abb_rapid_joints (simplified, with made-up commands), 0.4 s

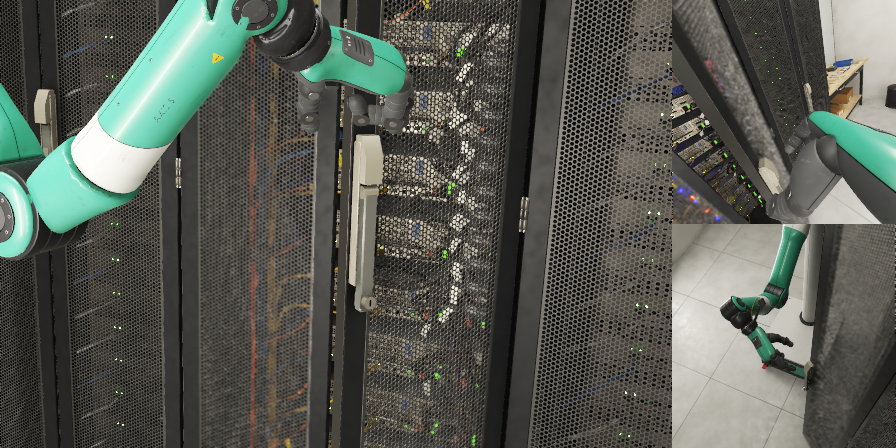R joints 4 34 103 58 -105 17, 646 191 1193, -35 65 -67, 88 48 1, 53, tips 22 8 154, 22 108 155, 9 54 93. Camera 1004 -696 1301, -38 89 -24, 92 40 4
MoveAbsJ [3.6,34.2,102.6,58.4,-104.7,17.5], v10, fine, tool0;
g_MoveTo 52.6;
Set_thumb [21.7,8.1,153.6];
Set_index [21.7,107.7,155.1];
Set_middle [8.6,54.4,92.8];

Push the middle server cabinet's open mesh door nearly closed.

MoveAbsJ [1.6,32.4,102.1,64.6,-103.0,20.6], v150, fine, tool0;
g_MoveTo 53.0;
Set_thumb [21.6,7.7,153.5];
Set_index [21.7,108.0,155.1];
Set_middle [8.5,54.4,92.1];
